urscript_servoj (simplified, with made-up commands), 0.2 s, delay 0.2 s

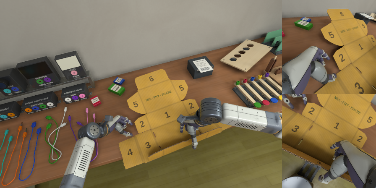R joints 70 12 -72 92 62 -87 65, 503 77 35, -40 11 -91, 90 23 -36, 68, tips 16 -8 122, 15 106 123, 6 44 75, -10 40 66, -21 39 60. L joints 45 61 -45 79 104 -54 14, 601 337 23, -12 -67 -74, -99 3 14, 34, tips 15 -13 124, 15 -80 125, 6 -44 74, -10 -40 66, -21 -39 60. Torso joints 590. Base. Camera 161 218 736, 68 5 -73, -8 -99 -14
right: servoj([1.2216, 0.2169, -1.2634, 1.6061, 1.0744, -1.5113, 1.1360])
right: rq_move(74)
right: set_thumb([0.016, -0.008, 0.122])
right: set_index([0.015, 0.106, 0.123])
right: set_middle([0.006, 0.044, 0.075])
right: set_ring([-0.010, 0.040, 0.066])
right: set_little([-0.021, 0.039, 0.060])
left: servoj([0.7881, 1.0728, -0.7872, 1.3859, 1.8173, -0.9468, 0.2501])
left: rq_move(165)
left: set_thumb([0.015, -0.013, 0.124])
left: set_index([0.015, -0.080, 0.125])
left: set_middle([0.006, -0.044, 0.074])
left: set_ring([-0.010, -0.040, 0.066])
left: set_little([-0.021, -0.039, 0.060])
set_torso([0.590])
set_base([0.000, 0.000, 0.0000])

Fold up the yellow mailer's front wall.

right: servoj([1.2110, 0.2101, -1.2696, 1.5758, 1.0870, -1.5093, 1.1189])
right: rq_move(78)
right: set_thumb([0.015, -0.008, 0.122])
right: set_index([0.016, 0.104, 0.123])
right: set_middle([0.006, 0.043, 0.075])
right: set_ring([-0.010, 0.041, 0.066])
right: set_little([-0.021, 0.039, 0.059])
left: servoj([0.6748, 0.9918, -0.5656, 1.3764, 1.6866, -1.0506, 0.2688])
left: rq_move(166)
left: set_thumb([0.015, -0.014, 0.124])
left: set_index([0.015, -0.081, 0.125])
left: set_ring([-0.010, -0.040, 0.065])
left: set_little([-0.021, -0.039, 0.059])
